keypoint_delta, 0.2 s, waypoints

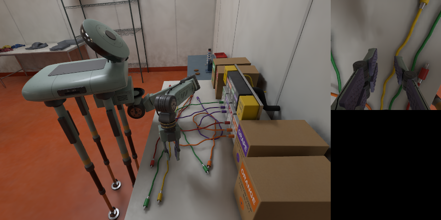R -16 589 508, 4 98 -21, -98 0 -19, 28. Base. Camera 682, -4 56 83, 100 8 0

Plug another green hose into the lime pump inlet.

R469501453494500492492500505 B500500500
